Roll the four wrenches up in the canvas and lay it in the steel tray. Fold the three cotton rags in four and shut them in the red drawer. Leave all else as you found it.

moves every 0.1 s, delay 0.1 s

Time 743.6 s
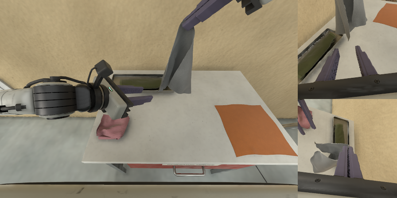C551 R527531340450574545514456588002e619505269 L501581321560556556567503426043e387549282 E500552

L513498501501494496500
L507499500
hold
hold
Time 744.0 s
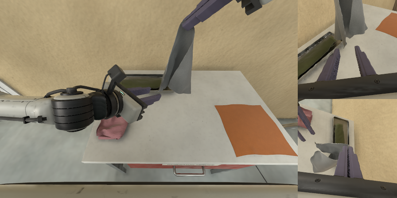C551 R527531340450574545514456588002e619505269 L506580321559553561572500431040e392553285 E500552

hold
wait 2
L500500500500499500500
hold
hold
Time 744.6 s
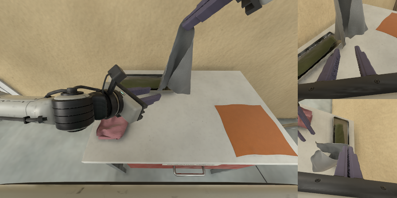C551 R527531340450574545514456588002e619505269 L506580321558553562573500431040e392553286 E500552

hold
hold
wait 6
L501501501
L503502503
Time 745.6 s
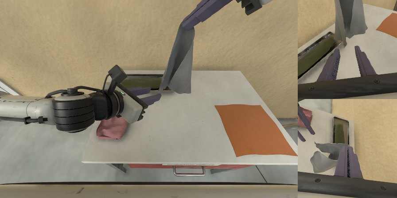C551 R527531340450574545514456588002e619505269 L506580321558553562573500431040e392553286 E500552

L504503505
L505504507500500500497
L506504507
L507504508
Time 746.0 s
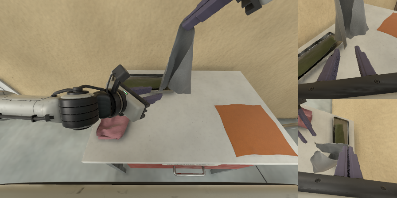C551 R527531340450574545514456588002e619505269 L508582324558553562573500431040e394554287 E500552

L507504508
L507504508500500500497e505498505
L506504508e505499504
L506503508e505500504
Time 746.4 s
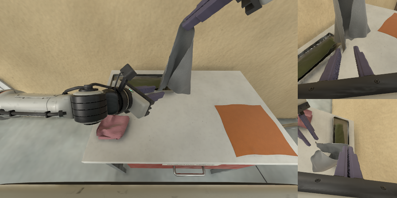C551 R527531340450574545514456588002e619505269 L510584327558553562573500431034e396554288 E500552

L507504507e506502504
L506504507
L504503505
L503502503500500500497
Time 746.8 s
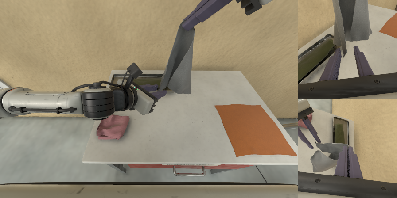C551 R527531340450574545514456588002e619505269 L513585330558553562573500431034e399555290 E500552

L502501502500500500497
L501500501500500500497
hold
hold
